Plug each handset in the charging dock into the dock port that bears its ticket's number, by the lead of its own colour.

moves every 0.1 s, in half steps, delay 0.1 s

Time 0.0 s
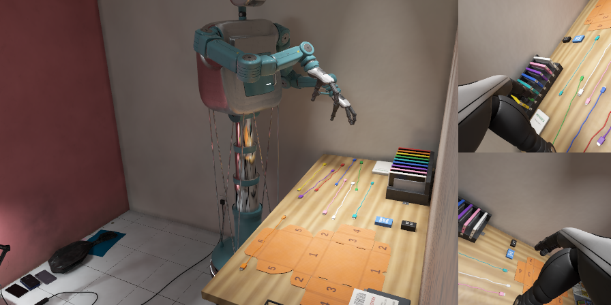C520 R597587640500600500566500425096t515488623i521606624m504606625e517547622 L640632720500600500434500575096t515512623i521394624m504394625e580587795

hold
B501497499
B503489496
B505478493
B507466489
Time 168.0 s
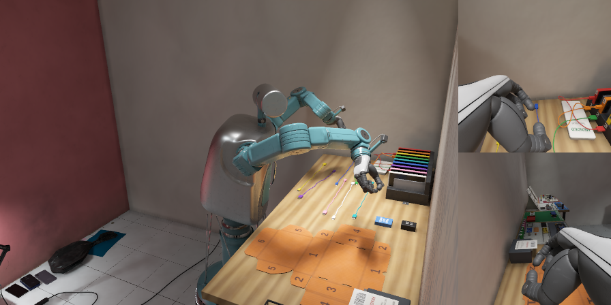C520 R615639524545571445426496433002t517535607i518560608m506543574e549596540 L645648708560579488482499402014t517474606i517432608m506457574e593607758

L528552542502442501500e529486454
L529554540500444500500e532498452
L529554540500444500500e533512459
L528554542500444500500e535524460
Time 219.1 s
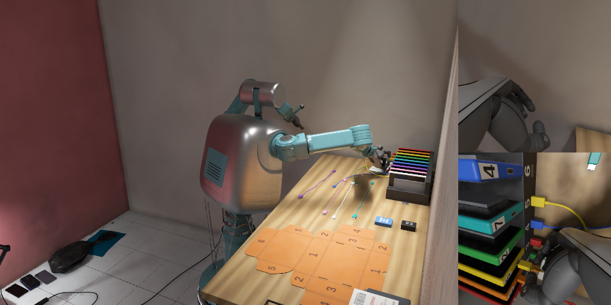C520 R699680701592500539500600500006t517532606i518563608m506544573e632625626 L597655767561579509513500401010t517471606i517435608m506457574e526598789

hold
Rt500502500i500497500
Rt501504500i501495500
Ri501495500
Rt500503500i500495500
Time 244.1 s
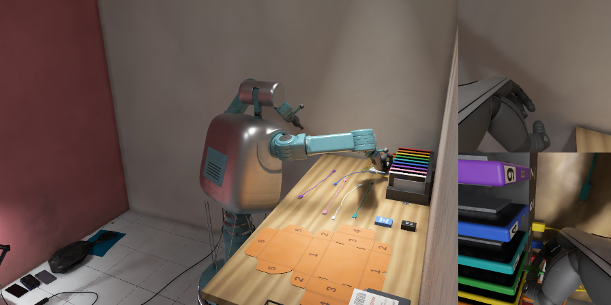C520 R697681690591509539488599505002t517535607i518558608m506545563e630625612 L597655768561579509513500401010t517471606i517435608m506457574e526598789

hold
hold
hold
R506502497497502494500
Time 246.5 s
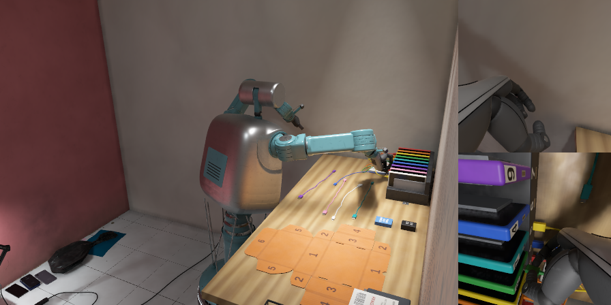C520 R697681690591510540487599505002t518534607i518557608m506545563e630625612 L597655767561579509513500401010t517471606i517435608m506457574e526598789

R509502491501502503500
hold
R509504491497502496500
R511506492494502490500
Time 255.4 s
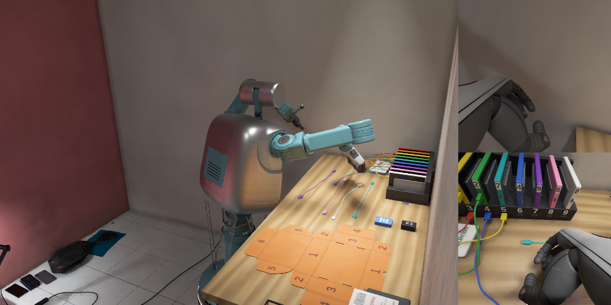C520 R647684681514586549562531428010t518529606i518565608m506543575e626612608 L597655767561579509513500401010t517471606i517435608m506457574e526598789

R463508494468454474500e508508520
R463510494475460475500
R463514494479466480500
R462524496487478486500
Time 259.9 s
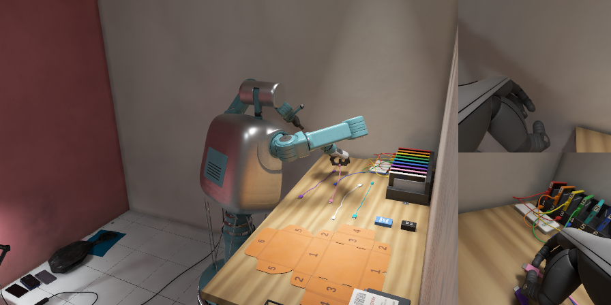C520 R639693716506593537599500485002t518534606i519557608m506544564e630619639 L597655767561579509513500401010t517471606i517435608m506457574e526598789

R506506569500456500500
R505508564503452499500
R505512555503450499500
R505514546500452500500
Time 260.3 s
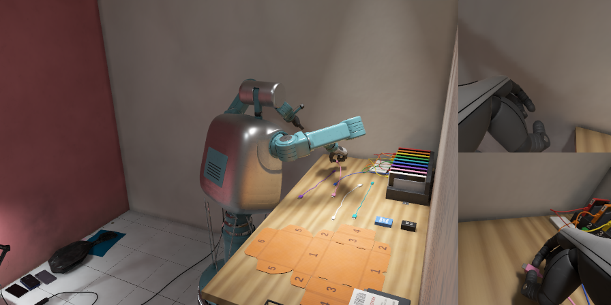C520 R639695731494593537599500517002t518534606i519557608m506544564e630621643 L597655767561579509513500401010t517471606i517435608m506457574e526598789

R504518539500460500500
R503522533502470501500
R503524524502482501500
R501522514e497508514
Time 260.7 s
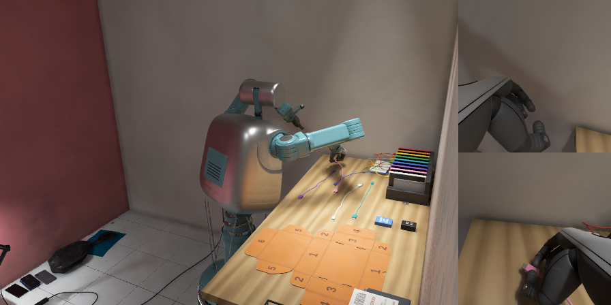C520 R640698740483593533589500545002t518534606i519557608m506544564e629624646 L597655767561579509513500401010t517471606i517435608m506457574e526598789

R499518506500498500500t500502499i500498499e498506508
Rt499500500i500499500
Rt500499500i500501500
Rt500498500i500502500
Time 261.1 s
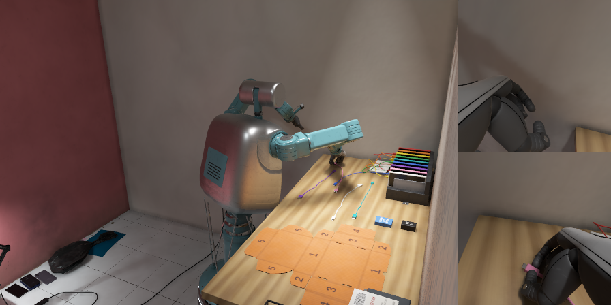C520 R640702742481593533587500548002t518534606i518557608m506544564e629625648 L597655767561579509513500401010t517471606i517435608m506457574e526598789

Rt500497500i500503499
Rt500497500i500503500
Rt500499500i500503500m500499503
Rt500501500m500500506
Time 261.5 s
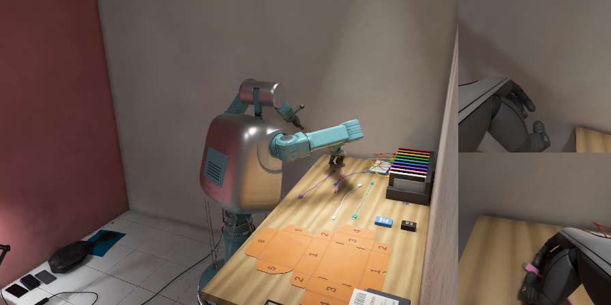C520 R640702741482593533588500548006t518531606i519560608m506544564e629625648 L597655767561579509513500401010t517471606i517435608m506457574e526598789

R503494499t499498500i499505500m500499507
R504484497m500500506
R505474491m500500504
R508466484t500499500m500500503
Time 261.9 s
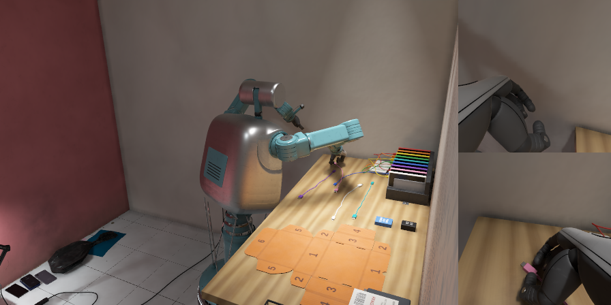C520 R640700741482593533588500548010t517529606i518565608m506543572e629623647 L597655767561579509513500401010t517471606i517435608m506457574e526598789

R512458477
R513456475
R511464479
R506482489
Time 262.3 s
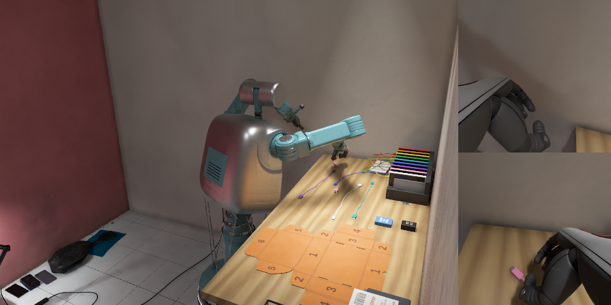C520 R643692737482593533588500548011t517528606i518566608m506543574e629619642 L597655767561579509513500401010t517471606i517435608m506457574e526598789

hold
hold
R505490482
R511480463
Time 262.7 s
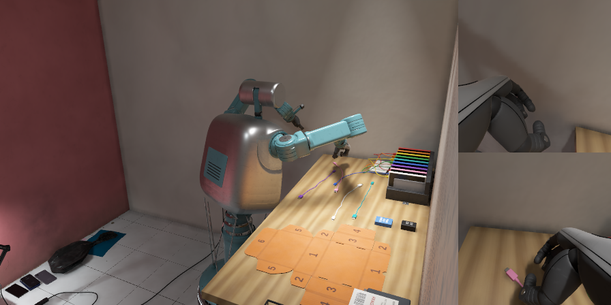C520 R643690736482593533588500548011t517528606i518566608m506543574e629617640 L597655767561579509513500401010t517471606i517435608m506457574e526598789

R517468446e498470444
R520462432e495470432
R524450416e495486402
R529442402e489494388 Le499500502
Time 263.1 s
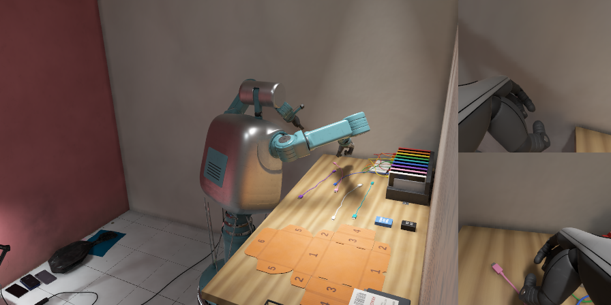C520 R647682723482593533588500548011t517528606i518566608m506543574e629612623 L597655768561579508513500401010t517471606i517435608m506457574e526598789

R533438391
R532434388e471506380
R534434385
R537434384
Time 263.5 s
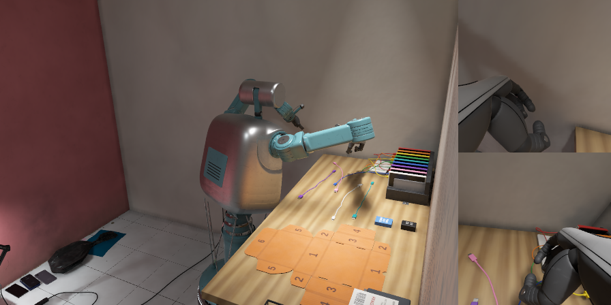C520 R653671703482593533588500548011t517528606i518566608m506543574e625612604 L597655767561579508513500401010t517471606i517435608m506457574e526598789

R536434385
R533436391
R530442401
R526450412
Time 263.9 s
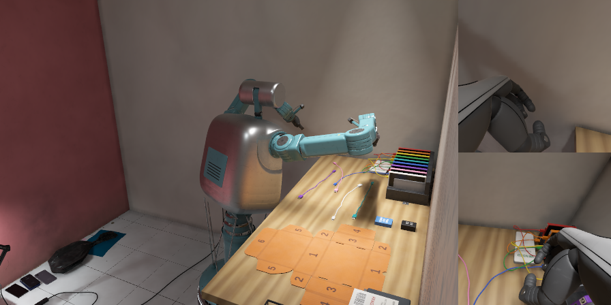C520 R661655676482593533588500548011t517528606i518566608m506543574e615618582 L597655767561579508513500401010t517471606i517435608m506457574e526598789

R522458428
R517468443
R510482469
hold
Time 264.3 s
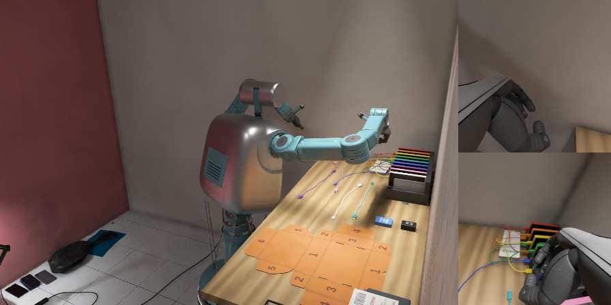C520 R665648663482593533588500548011t517528606i518566608m506543574e612621577 L597655767561579508513500401010t517471606i517435608m506457574e526598789

R500500500
hold
B500500499
B500500492
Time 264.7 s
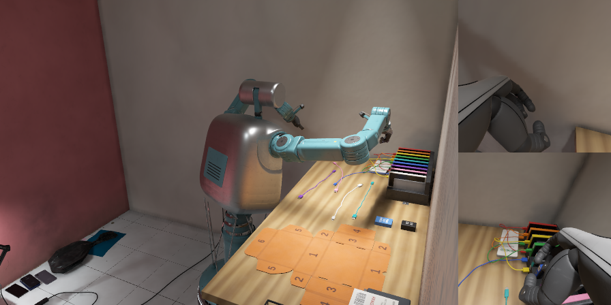C520 R666647661482593533588500548011t517528606i518566608m506543574e611621577 L597655767561579509513500401010t517471606i517435608m506457574e526598789

B499499480
B498498465
B497497452
R501500498 B497497442
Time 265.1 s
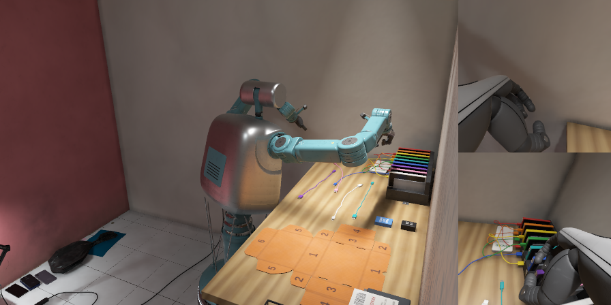C520 R665647651484593534590500543011t517528606i518566608m506543574e606621570 L603655761561579505508500400010t517471606i517435608m506457574e533598787

B497497434
B497497430
B496497429
B496497430
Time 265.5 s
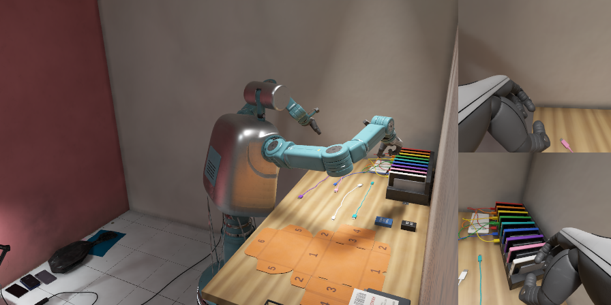C520 R658647612492593537598500522011t517528606i518566608m506543574e578621544 L622655733561579491485500401010t517471606i517435608m506457574e562598772

B497497435
B498497444
B498497455
B498498467
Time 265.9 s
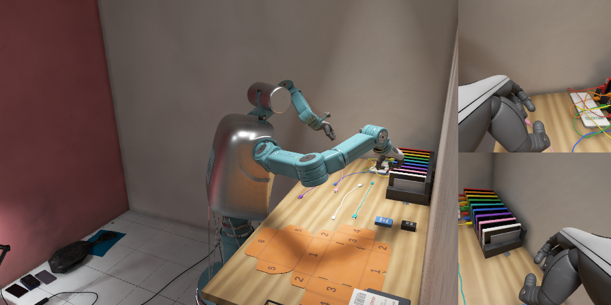C520 R645647582499593538600500503011t517528606i518566608m506543574e556621530 L632655707558579480467500406010t517471606i517435608m506457574e580598758

B499499481
hold
hold
hold
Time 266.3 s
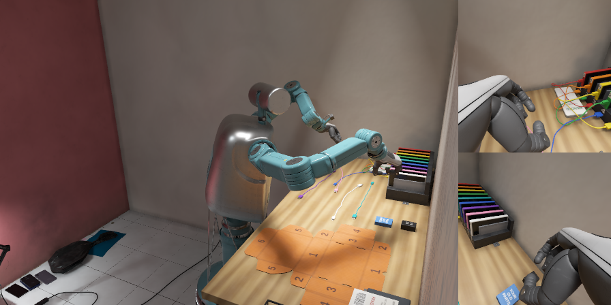C520 R640647574500593538600500498011t517528606i518566608m506543574e551621528 L634655700557579477462500407010t517471606i517435608m506457574e583598755

hold
hold
hold
L498512487500506500500t500503500i500498500
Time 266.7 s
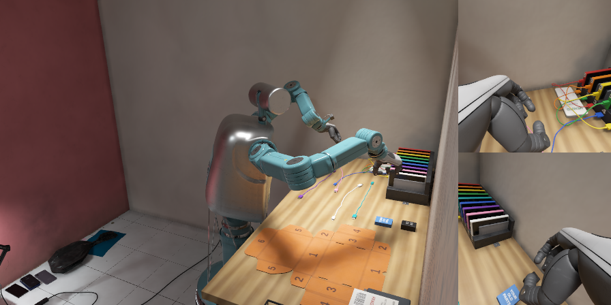C520 R641647574500593538600500498011t517528606i518566608m506543574e551621528 L634655700557579477462500407010t517471606i517435608m506457574e583598755

L493526474500514500500
L493532467500526500500i500498500
L494530469500538500500t500501500
L493530471500548500500
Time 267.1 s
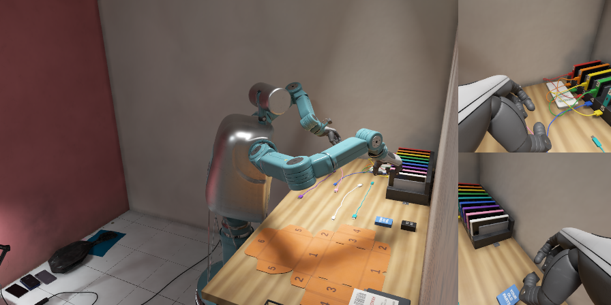C520 R641647574500593538600500498011t517528606i518566608m506543574e551621528 L632661694552579467446501416014t517474606i517433608m506457574e584601755

L494532469500556500500
L492532468500560500500e480530551
L494532469498560499500e477528547
L494532469497560501500
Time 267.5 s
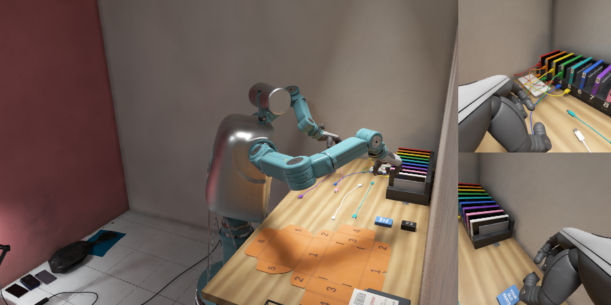C520 R641647574500593538600500498011t517528606i518566608m506543574e551621528 L631667687537579451420501441014t517474606i517433608m506457574e582606762

L494532469499560502500
L494532469500562500500
L495532468500562500500
L495534468500560500500e500530513
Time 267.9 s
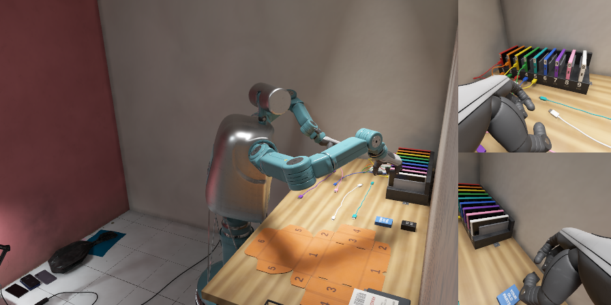C520 R640647574500593538600500498011t517528606i518566608m506543574e551621528 L628674680512579440402500481014t517474606i517433608m506457574e578612770

L495534466499560502500e510524498
L495534466499558502500
L495534463498556499500
L493534462498548499500
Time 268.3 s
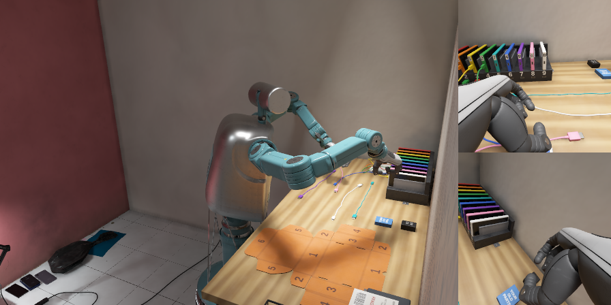C520 R640647575500593538600500498011t517528606i518566608m506543574e551620528 L626681673485579441403499524014t517474606i517433608m506457574e580615769

L496534464498536499500
L495540468500522500500
L493542474
L497528485
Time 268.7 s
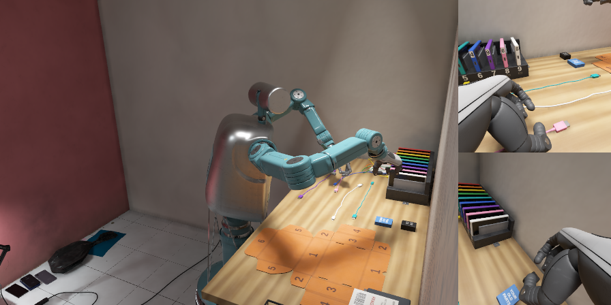C520 R640647574500593538600500498011t517528606i518566608m506543574e551620528 L624689666471579445411500546014t517474606i517433608m506457574e588610756

hold
L500500500
hold
L497504496
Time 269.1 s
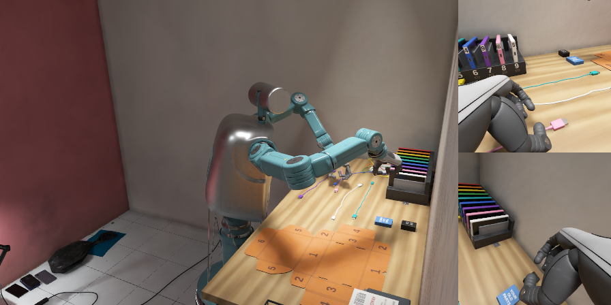C520 R640647574500593538600500498011t517528606i518566608m506543574e551620528 L624692665472579445411500546014t517474606i517433608m506457574e589615756

L488522480
L479540464500498500500
L480546465498496499500
L485540472
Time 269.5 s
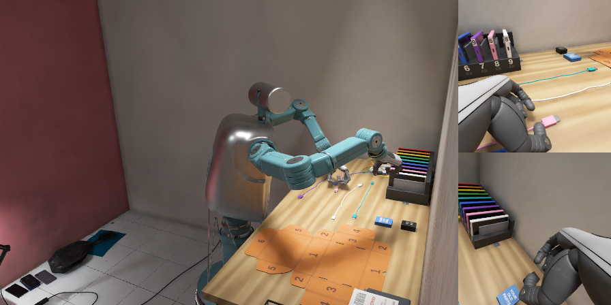C520 R641647574500593538600500498011t517528606i518566608m506543574e551620528 L621697659472579445411500545014t517474606i517433608m506457574e591624758

L491530484
L494518490
L497508496
L500504500
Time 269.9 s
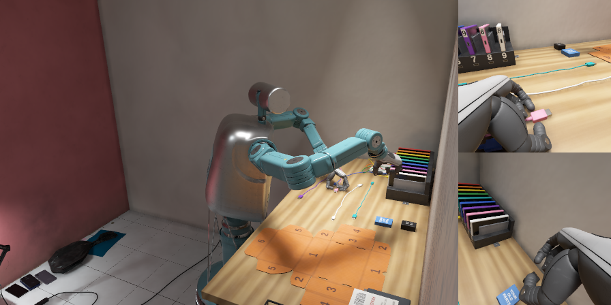C520 R640647574500593538600500498011t517528606i518566608m506543574e551620528 L619702656473579444410500544014t518474606i517433608m506457574e591636758

hold
Lt500495500i500505500
hold
hold
Li501505500
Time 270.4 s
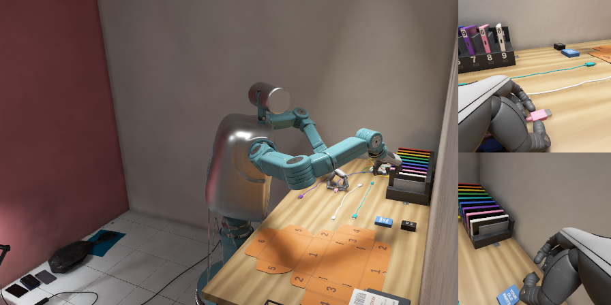C520 R640647574500593538600500498011t517528606i518566608m506543574e551620528 L619703656473579444410501544009t518470606i518436608m506457574e591636758

Li501505500
Lt500498500
Lt499500500i499500500
Li500501499m500500499
Lt499498498i500503498m500500497
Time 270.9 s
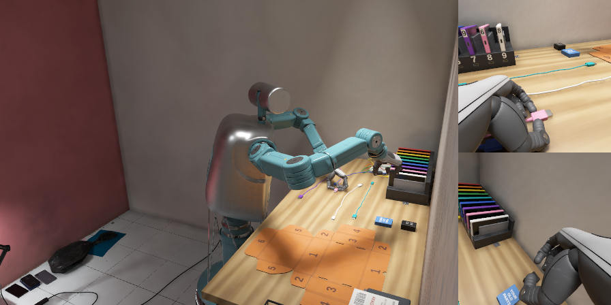C520 R640647574500593538600500498011t517528606i518566608m506543574e551620528 L619703656473579444410501544005t518469606i518440608m506457574e591637758

Lt500498499
Lt500497499i501504499m500500497
Lm500500497
Lm500500497
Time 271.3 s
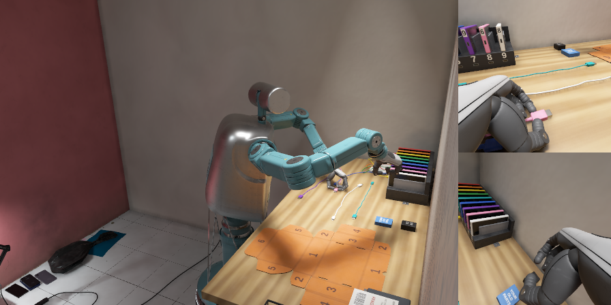C520 R640647574500593538600500498011t517528606i518566608m506543574e551620528 L619703656473579444410501544004t518468606i518440607m506457571e591637758

Lm500500497
Lm500500497
L500494500
L502480501m500500497
L508464502500498500500m500499498
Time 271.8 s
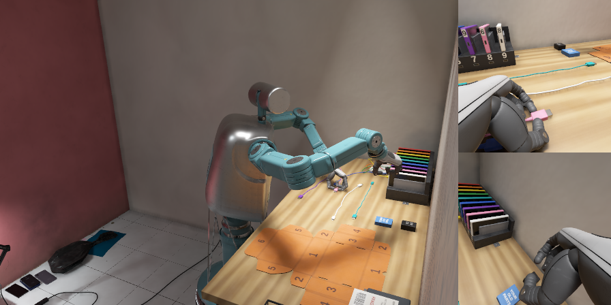C520 R640647574500593538600500498011t517528606i518566608m506543574e551620528 L619702656473579444410500544004t518467606i519440608m507457567e591636758

L520452506500496500500t499500500i500503499m500499499
L535454512502488501500m500500501
L546464515500472500500m500500502
L551478518500458500500t500500499e493530517
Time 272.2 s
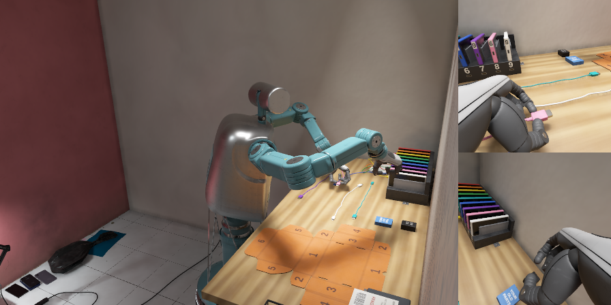C520 R640647574500593538600500498011t517528606i518566608m506543574e551620528 L623694658475579444409500540005t518468606i518440608m507456565e591628758

L555488520500448500500e497540510
L556492518500442500500e504540497
L554492517498438499500e507536486
L553496519500438500500e515528472
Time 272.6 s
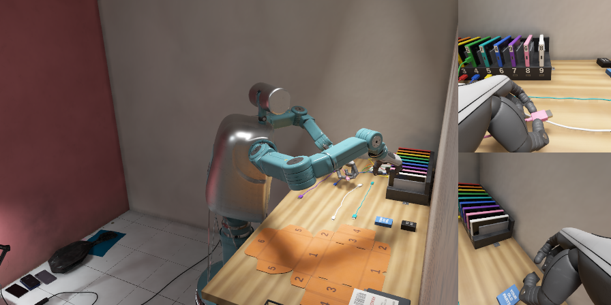C520 R641647574500593538600500498011t517528606i518566608m506543574e551621528 L636690662496579439400500506005t518468606i518441608m507456567e590635760

L556498518501438498500t500498499e521520461
L554502517501438498500t500497499i500504498e524516451
L554500517500438500500i501504498m500500499
L554500517500438500500i501505498
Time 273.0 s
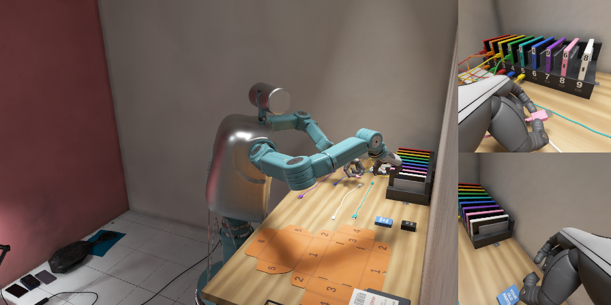C520 R641647574500593538600500498011t517528606i518566608m506543574e551621528 L648690666524579443408500461004t518468606i518441608m507456567e594640753

L557502517500440500500m500500498
L559502518500442500500
L560502518502446501500
L565508514503458499500
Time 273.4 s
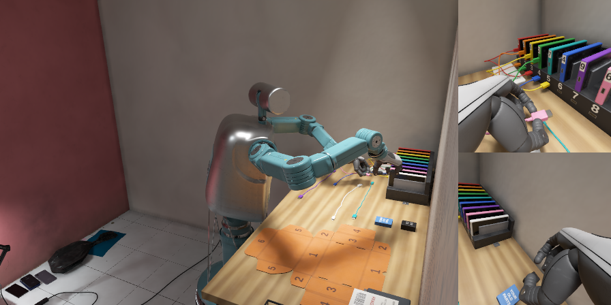C520 R641647574500593537600500498011t517528606i518566608m506543574e551621528 L661690670546579458433499426004t518468606i518441608m507456565e599642739

L568520509501474498500
L563530502501488498500
L548534494
L532530490
